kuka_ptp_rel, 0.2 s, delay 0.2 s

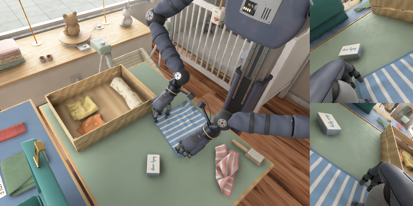R joints 34 37 -92 100 -4 -67 104, 410 -128 820, 1 6 -100, 98 -18 0, 22, tips 15 21 124, 15 73 126, 7 44 74, -10 40 66, -22 39 59. L joints 24 30 -72 91 3 -44 71, 444 53 819, -3 -21 -98, -98 19 -1, 22, tips 15 -21 124, 15 -72 125, 7 -43 74, -10 -40 66, -21 -39 59. Torso joints 878. Base. Camera 872 328 1604, -46 -51 -72, -76 65 3

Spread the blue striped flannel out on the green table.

R: PTP_REL {A1 -0.23, A2 -0.26, A3 0.03, A4 -0.82, A5 -0.20, A6 0.55, A7 0.11}
R: GRIP(22.6)
L: PTP_REL {A1 -0.19, A2 -0.50, A3 0.02, A4 -1.07, A5 -0.30, A6 0.63, A7 0.03}
L: GRIP(21.9)
